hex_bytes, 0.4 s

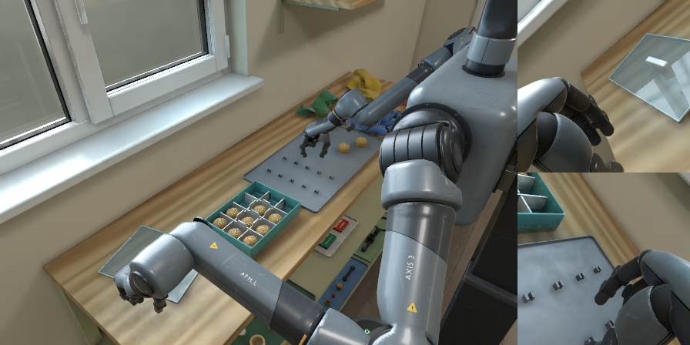R 179 705 1078, -3 100 1, -98 -3 18, 26, tips 17 17 124, 26 75 125, 6 43 75, -13 41 67. L -222 633 446, 0 100 0, 77 0 -64, 29, tips 17 -24 123, 26 -70 125, 6 -70 124, -13 -40 67. Base. Camera 801, -1 59 81, 100 1 0

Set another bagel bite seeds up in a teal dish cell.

40B5AA7FC81E7FC88BBA6800800800800800800800800800800800800800800800800800800B1D800800800800800800800800800800800800800800800
